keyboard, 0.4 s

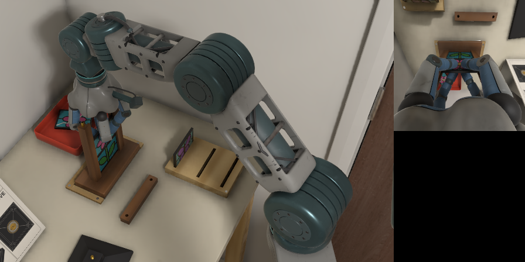R -195 924 757, 0 100 0, -95 0 -32, 18, tips 0 -18 156, 18 0 156, 0 19 157, -18 0 157. Base. Camera 1064, 1 77 63, 100 -1 0

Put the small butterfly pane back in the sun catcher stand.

> r5 z13 thumb 0 -3 0 index 3 0 0 middle 0 3 1 ring -3 0 1
